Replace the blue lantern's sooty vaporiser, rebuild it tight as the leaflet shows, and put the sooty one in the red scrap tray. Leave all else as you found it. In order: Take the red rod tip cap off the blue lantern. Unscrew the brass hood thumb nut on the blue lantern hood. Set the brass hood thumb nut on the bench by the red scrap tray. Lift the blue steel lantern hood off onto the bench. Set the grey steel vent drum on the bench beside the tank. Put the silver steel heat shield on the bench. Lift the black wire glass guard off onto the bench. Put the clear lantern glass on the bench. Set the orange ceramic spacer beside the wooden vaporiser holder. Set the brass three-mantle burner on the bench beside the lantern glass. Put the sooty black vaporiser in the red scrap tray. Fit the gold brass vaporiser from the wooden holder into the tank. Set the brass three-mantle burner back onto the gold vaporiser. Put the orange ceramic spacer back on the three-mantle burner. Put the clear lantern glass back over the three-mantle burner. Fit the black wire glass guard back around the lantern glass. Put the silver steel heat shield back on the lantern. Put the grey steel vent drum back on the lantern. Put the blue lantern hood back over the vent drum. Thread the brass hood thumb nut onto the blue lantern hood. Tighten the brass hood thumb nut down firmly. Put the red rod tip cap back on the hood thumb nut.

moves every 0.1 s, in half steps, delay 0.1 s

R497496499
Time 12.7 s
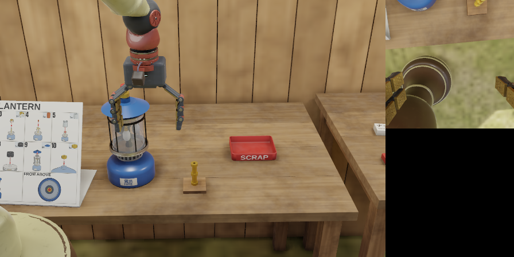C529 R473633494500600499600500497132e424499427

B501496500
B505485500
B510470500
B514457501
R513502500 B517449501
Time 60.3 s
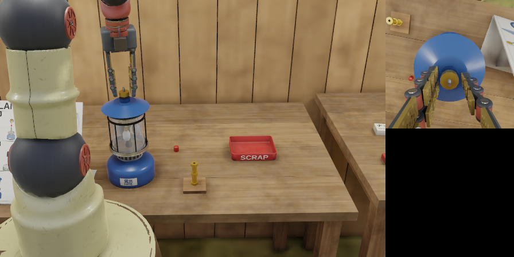C529 R450631551500600500402500479037e444507461

hold
R501496497500500500482
hold
hold
hold
hold
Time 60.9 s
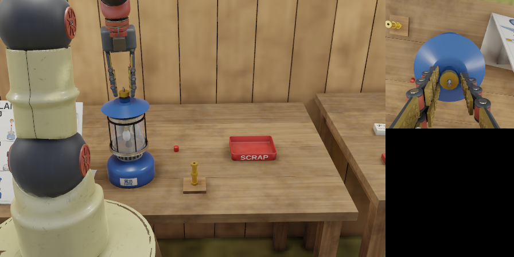C529 R449631551500600499402500480031e444507461

hold
hold
hold
R501498497501476502500
R501498497500434500500
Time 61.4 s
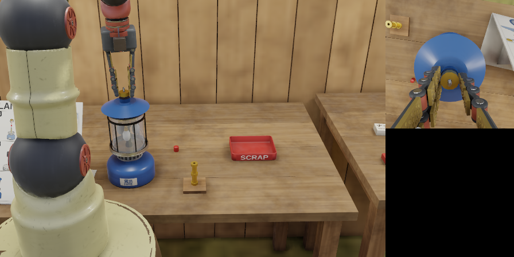C529 R450631551500600499402500480028e444507461

R501498497500404500500
R501498497500394500500
R501498497500392500500
R501498497500392500500
R501498497500392500500
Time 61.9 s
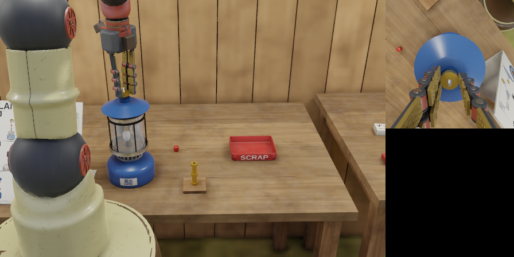C529 R450631551500600500447500415028e444507461

R501498496500392500500
R501498496500392500500
R501498496500392500500
R501498496500392500500
R501498496500392500500
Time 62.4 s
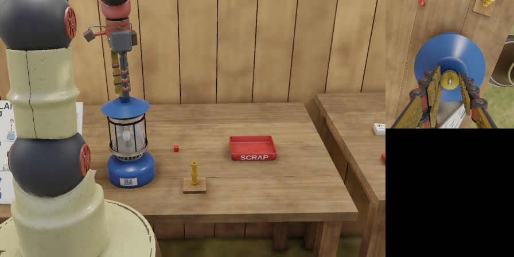C529 R450631551500600500543500410028e444507461

R501498496500394500500
R501498496500394500500
R501498497500392500500
R501498497499392498500
R501498497499392498500
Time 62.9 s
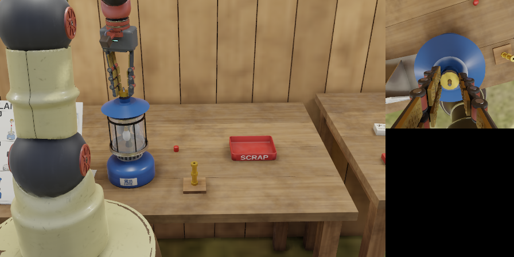C529 R450631551500600500599500487028e444507461

R503498497500392500500
R503496497502392499500
R501496497501392497500
R501494497499392498500
R501494497499392498500
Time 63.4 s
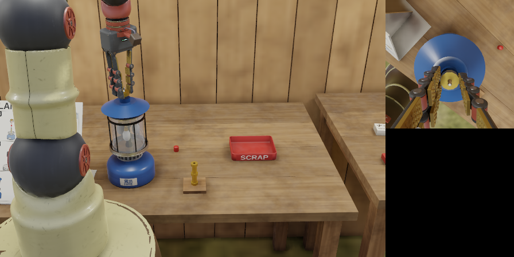C529 R450631551500600500565500576028e444507461

R501492497502392499500
R501492497502392499500
R501492497500416500500
R501496497500460500500
R502498499500490500500
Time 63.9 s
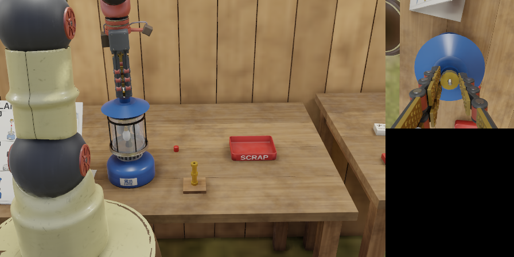C529 R450630551500600500477500597028e444506460

hold
hold
R501488497500516500500
R501480497500532500500
R501470497500538500500
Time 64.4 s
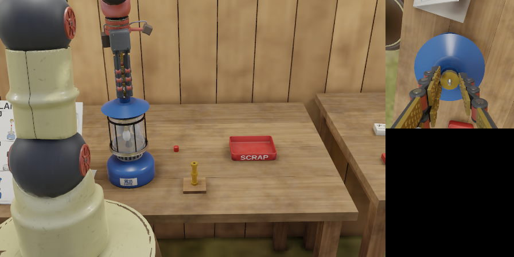C529 R450630551500600500477500597028e444506460

R503466497500538500500
R504466499500540500500
R502472499501540502500
R501478497501538502500
R501484497500534500500
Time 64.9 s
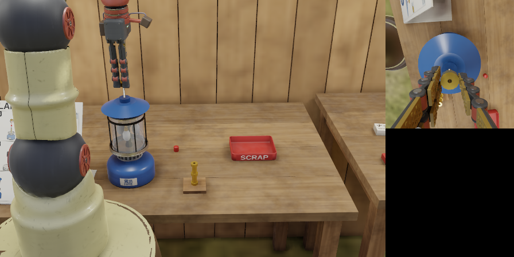C529 R450623551500600500513500599028e444504457

R501490497500522500500
hold
hold
R525498498500512500500
R550498497500526500500
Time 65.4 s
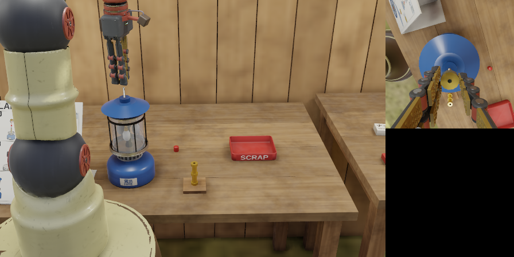C529 R450621551500600500529500596028e444504457

R580500499500530500500
R602504500500530500500
R610510500500530500500
R612516499499530498500
R610520500501530497500
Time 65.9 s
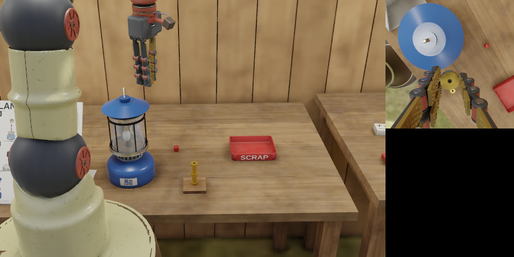C529 R471622552499600500553501585028e452506459

R606528501501530497500
R604536500501530497500
R599544499499530498500
R595552499499530498500
R589560501501530497500
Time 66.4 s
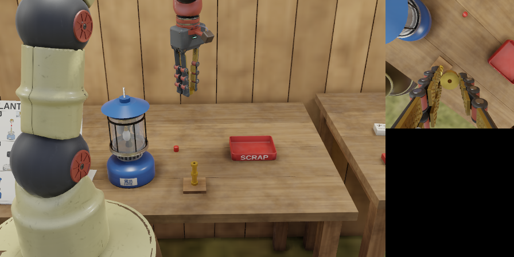C529 R499632552499600500574501567028e465512466

R580572499501528497500
R572578500501528497500
R561586500501530497500
R553592500501530497500
R542598498501530497500
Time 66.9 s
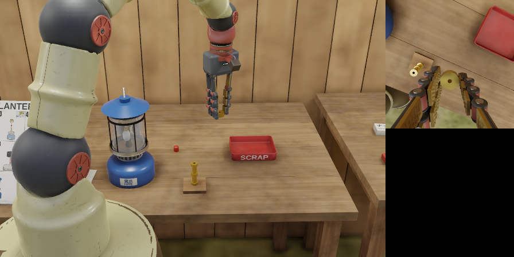C529 R520652553499600500590501544028e478524475

R534602499501530497500
R523604500501530497500
R515606501501530497500
R508604499502530499500
R504596499502530499500
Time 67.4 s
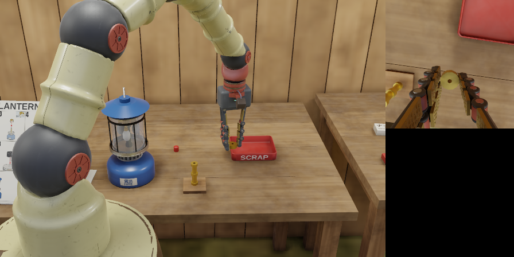C529 R529680553500600499598501517028e488541485

R499576498502530499500
R497556497501528497500
R496532499501516497500
R496518499502506499517
hold
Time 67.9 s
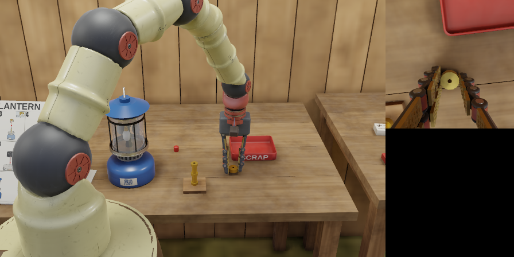C529 R530699553500600499600500493028e492554490

hold
hold
hold
R497498499
hold
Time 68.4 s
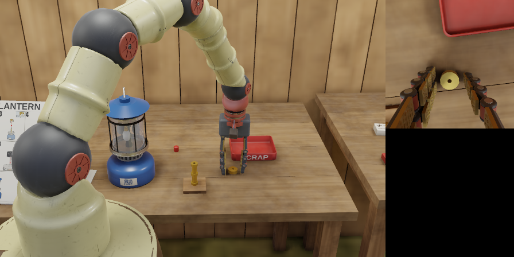C529 R530700553500600500600500493045e492554491

hold
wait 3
R495496498
hold
hold
hold
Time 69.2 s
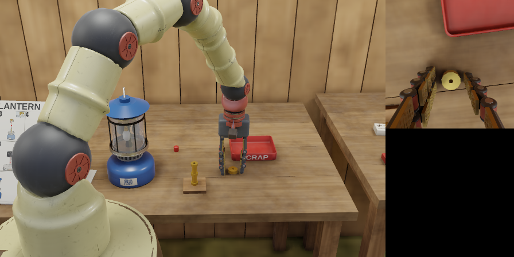C529 R530700553500600500600500493045e492554491

R499472498
R497444499500500500503
R496412499
R490394497
R487384498
